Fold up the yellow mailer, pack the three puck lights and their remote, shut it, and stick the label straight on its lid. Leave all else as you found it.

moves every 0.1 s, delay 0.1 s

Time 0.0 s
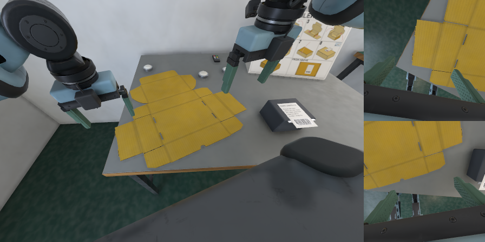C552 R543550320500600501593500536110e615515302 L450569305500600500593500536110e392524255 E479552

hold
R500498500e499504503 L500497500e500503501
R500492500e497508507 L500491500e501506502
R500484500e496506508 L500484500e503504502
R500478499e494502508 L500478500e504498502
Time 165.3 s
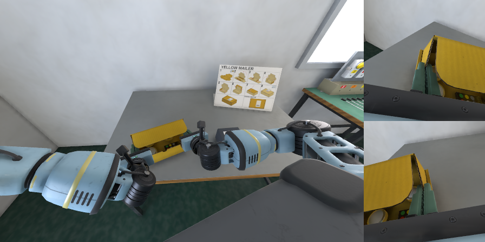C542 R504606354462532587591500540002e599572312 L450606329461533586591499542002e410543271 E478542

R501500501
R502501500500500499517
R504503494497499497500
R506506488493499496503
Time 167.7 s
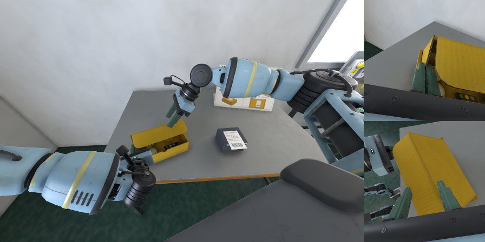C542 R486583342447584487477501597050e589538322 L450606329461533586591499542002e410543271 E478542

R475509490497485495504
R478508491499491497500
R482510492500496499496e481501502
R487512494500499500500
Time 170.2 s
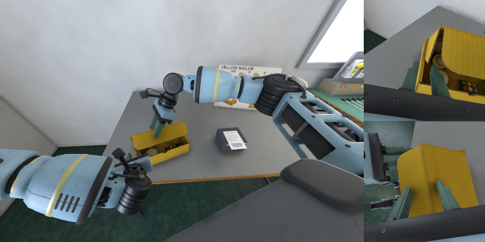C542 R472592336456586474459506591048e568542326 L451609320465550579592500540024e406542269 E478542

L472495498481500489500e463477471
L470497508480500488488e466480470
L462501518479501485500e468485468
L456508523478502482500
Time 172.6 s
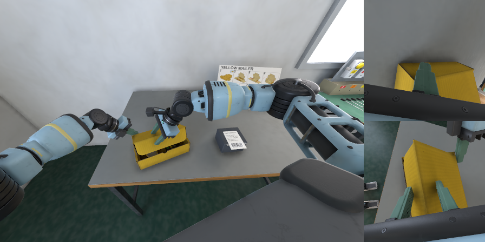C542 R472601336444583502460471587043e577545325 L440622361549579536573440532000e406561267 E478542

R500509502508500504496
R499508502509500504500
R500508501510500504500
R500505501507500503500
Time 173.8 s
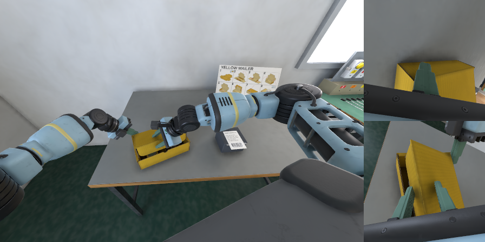C542 R472607336437576516464453580040e581548324 L441622361549579535573440532000e405561267 E478542

R499511501498500499508
R500509500498500499500
R500507499498500499506
R502506495496500498500
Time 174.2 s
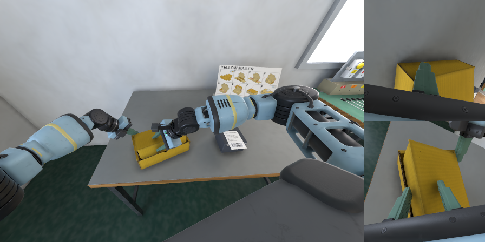C542 R472610335438577514463455581056e581550324 L441622361549579535573440532000e406561267 E478542

R503504492494500497511
R504505490494500497500
R504506492495501498506e499498500
R504509493
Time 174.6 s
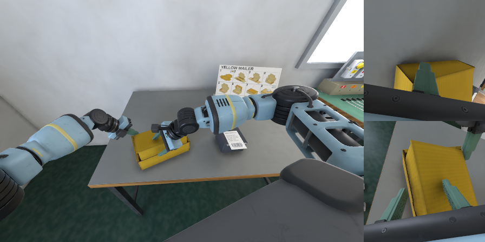C542 R474612332440580509462462584074e581550324 L441623361549579535573440532000e406561267 E478542

R503510495
R502512495
R501510497
R501509497
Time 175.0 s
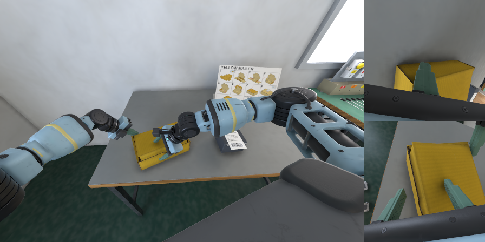C542 R474616330441580508462463585075e581551324 L441623361549579535573440533000e406561267 E478542

R501509498
R500509498
R500508499
R500507499
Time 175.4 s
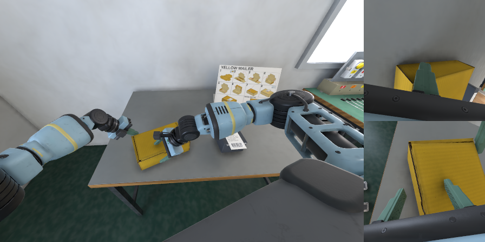C542 R475619330441580508462463585075e581553324 L441623361549579535573440532000e406561267 E478542

R500506500
R500505500 L497496501
R500504500 L493490501
R500503500 L488477495
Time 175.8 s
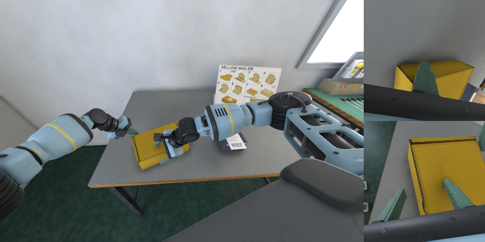C542 R475621330441580508462463585075e580555324 L440622361549579535573440532000e406561267 E478542

R500502500 L486468488
L490476490
L497492496
hold
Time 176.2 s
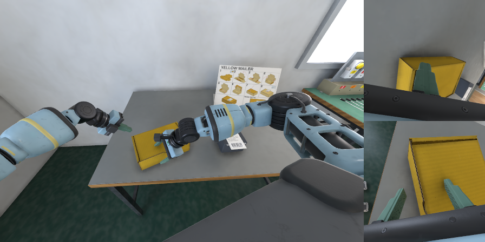C542 R475621330441580509462463585075e580555324 L436612358549579535573440532000e398556263 E478542

hold
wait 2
R500503500
R500504500
hold
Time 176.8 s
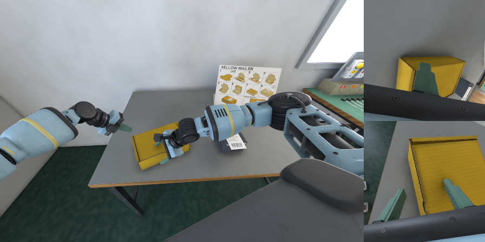C542 R475621330441580509462463585075e580555324 L436612358549579535573440532000e398556263 E478542

hold
R500501500
R500497500
R501491499
R501487499
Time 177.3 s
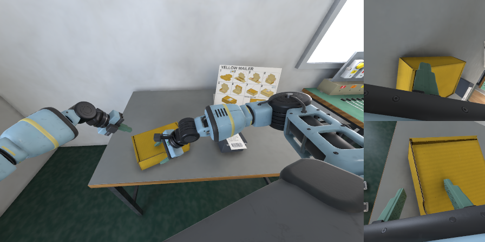C542 R475620329441580508462463585074e581554324 L436612358549579535573440532000e398556263 E478542

R501491499
hold
hold
hold
R500488499 L498479485e480483487
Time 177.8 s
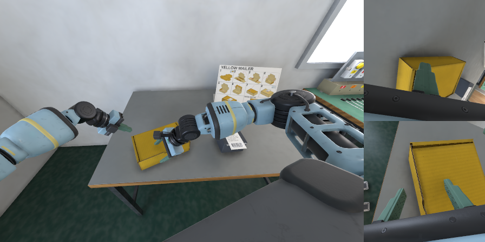C542 R475618329441580508462464585074e581553324 L436612358549579535573440532000e398556263 E478542

R501476498e502484501 L496459472
R501464496 L495465476
R501462495 L499488489
R501474499
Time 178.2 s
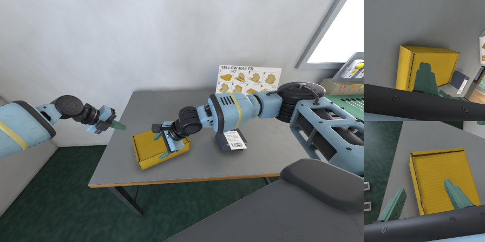C542 R475606328441580508462463585074e582547325 L434600350549579536573440533000e389547257 E478542

R501490501
hold
hold
hold
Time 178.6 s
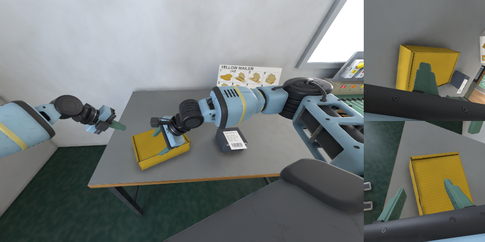C542 R476601328441580508462464585074e583544324 L435600349549579535573440533000e388547256 E478542

hold
hold
hold
L500500501
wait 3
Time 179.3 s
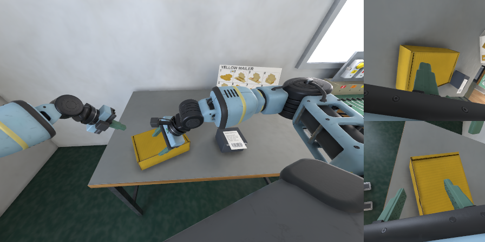C542 R476601328441580508462464585074e583544324 L435600350550579535573440532000e388547256 E478542

B500501496
B500502483
B500505465
L501500500 B500507450
B500508443
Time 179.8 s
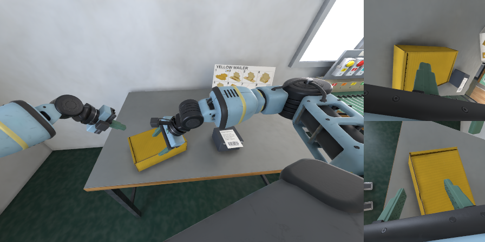C542 R476601328441580508462464585074e583544324 L435600350550579535573440532000e388547256 E478542

B500508445
B500507456
B500504474
hold
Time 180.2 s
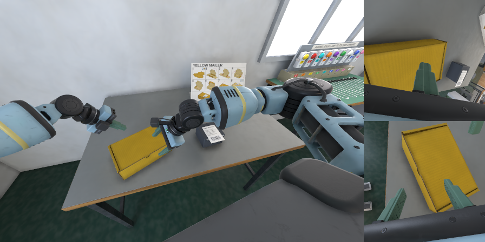C542 R476601328441580508462464585074e583544324 L435600350549579535573440532000e388547256 E478542

hold
hold
hold
hold
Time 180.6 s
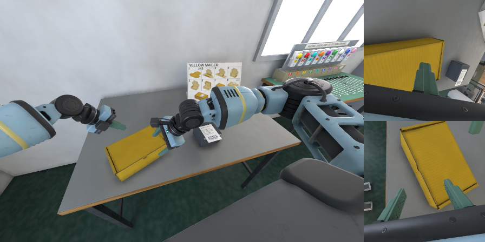C542 R476601328441580508462464585074e583544324 L435600350549579535573440533000e388547256 E478542

R512491502504500502500 L503484501495495512511
R525483505508500504494 L506469502490491524523
R538481508510500506500 L513459504488489529500
R546486509511499506495 L516466505487488530519
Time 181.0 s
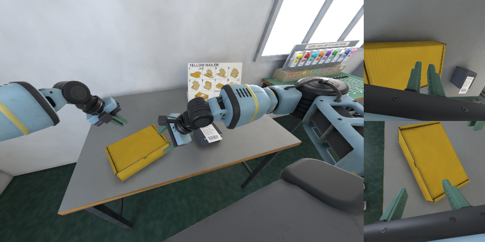C542 R483597329438577514463456582068e590543322 L437592350528591530581461543020e393537260 E478542

R552488511513499507500 L517471506489488528500e563464527
R555489511514499508495 L516479506491490523500e563476523
R558490511514499508500 L510488503495495513500e539491514
R559492511514500508494 L504496500498498505500
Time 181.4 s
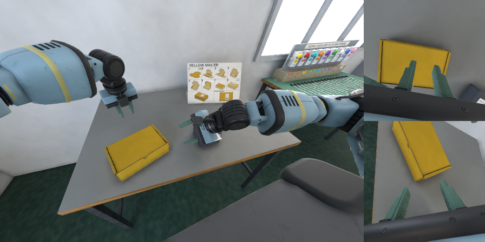C542 R505592333430566527468437571058e615544308 L443581353489598517581498559032e418522271 E478542

R557493512514500508500
R555497511514499507495
R546496510512500506500e527505452
R534498508508500504500e516504466
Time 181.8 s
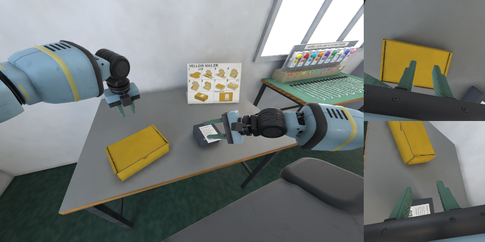C542 R529590338423551539476421556047e636546283 L443581353487598517580500560032e421523272 E478542

R527499506506499503500e511503474
R526498507507499503495e508501475
R528501506507500503500e508507475 Le501500500
R528500507507500503500
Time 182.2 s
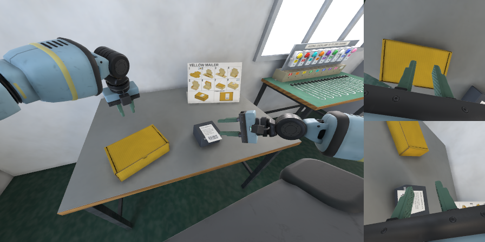C542 R542588340420543543480414548042e642546270 L443580352487598517580500560032e421522272 E478542

R528501506507500503500 L501500500
R528499506508499504497
R533504508509499505500e501536470
R538506510510499505497
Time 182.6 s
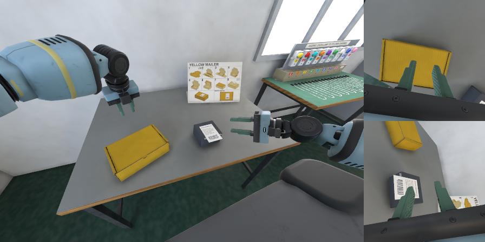C542 R555588343418533547485409538039e645552258 L444579352487598517580500560032e421521272 E478542

R534513511510499505500
R526519511509500505500
R514513508506500503500e491529493
hold
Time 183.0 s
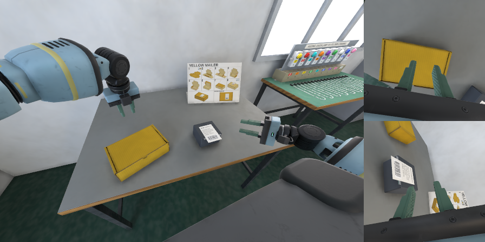C542 R567595347416520550492404525036e642571250 L443580353487598517580500560032e421521272 E478542

hold
hold
hold
B507502500
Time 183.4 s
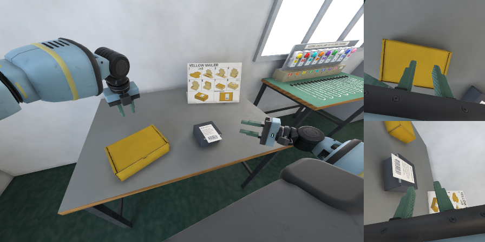C542 R567595348416520550492403525036e641574249 L443581353487598517580500560032e421521272 E478542

B520506500
B531510499
B534511499
B525508499
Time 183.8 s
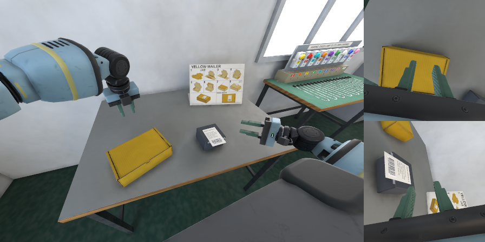C542 R567595348416520550492403525036e642574248 L443580353487598517580500560032e423521270 E478542

hold
hold
hold
hold
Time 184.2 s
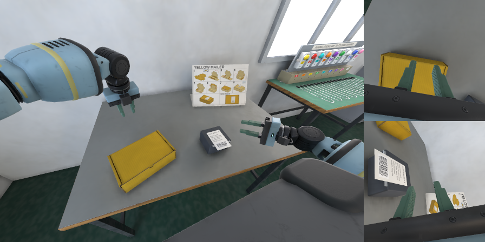C542 R567595348416520550492403525036e640574250 L443580353487598517580500560032e421522273 E478542

hold
hold
hold
hold
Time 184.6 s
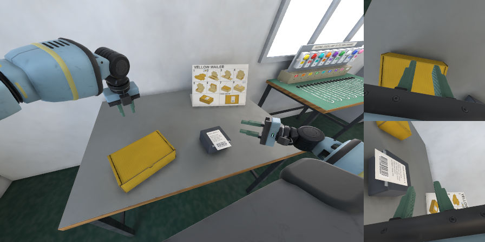C542 R567595348416520550492403525036e641574249 L443581353487598517580500560032e422521272 E478542

hold
hold
R504486494 L508491490
R509474486 L517485479
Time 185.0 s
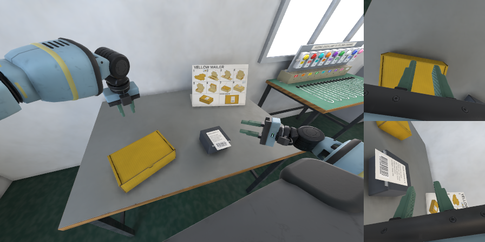C542 R567595347416520550492403525036e641574249 L444580352487598516580500560032e422521272 E478542

R517479475 L520495474
R522494471e495511463 L519512476
R516514482e491520474 L512513486
R507526495
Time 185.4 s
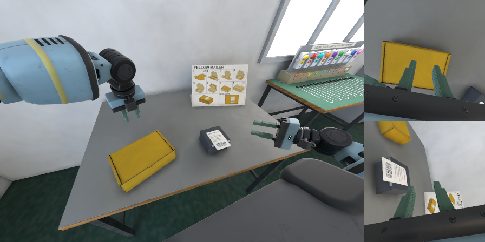C542 R575589338416520551492403525036e641574238 L452580342487598517580500560032e417517269 E478542

R502520501
R500508501
L500500499
hold
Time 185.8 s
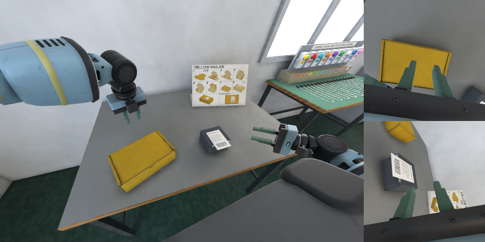C542 R576595337416520550492403525036e639579235 L452580342487598517580500560032e417516269 E478542

hold
hold
B500502500
B499509500
B497517501
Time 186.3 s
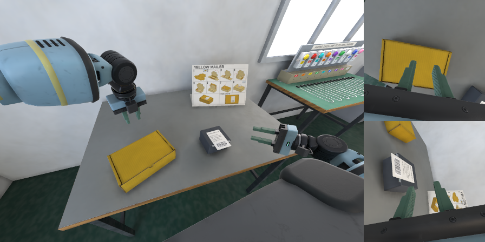C542 R576596337416520550492403525036e639579235 L452581342487598516580501560032e417516269 E478542

B496524501
B497527501
B497526501
B497520501
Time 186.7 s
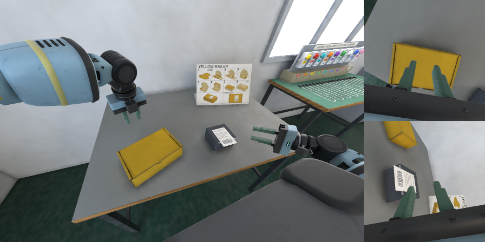C542 R576595338416520550492403525036e640579236 L452581342487598517580500560032e418517270 E478542

B498512501
hold
hold
hold
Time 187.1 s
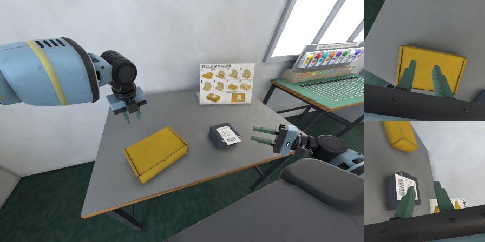C542 R576595337416520550492403525036e639579235 L452581342487598517580500560032e417517269 E478542

hold
hold
R506485501 L513491507
R516473504 L527485515
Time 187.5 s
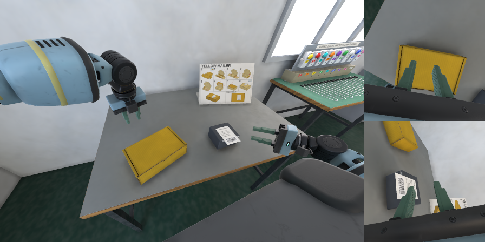C542 R576595337416520550492403525036e639579235 L452580342487598516580500560032e417516269 E478542

R528479509 L534496517
R535496513 L530511516
R526513514 L518512510
R512524513 L506504504
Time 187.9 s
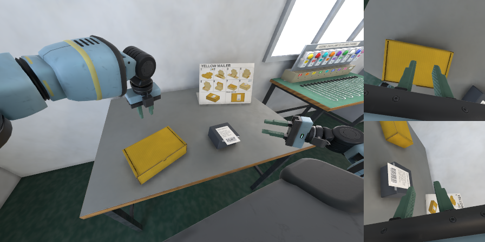C542 R589590342416520550492404525036e639577238 L466580349487598516580501560032e432521274 E478542

R503519507
R501507502
L500500500
hold
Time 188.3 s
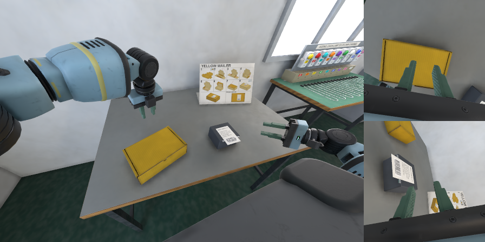C542 R590595344416520550492403525036e639579240 L466580349487598517580500560032e432521275 E478542

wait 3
R500501501
R501502501499501498500
R502503501498502496500
R502505501498502495500
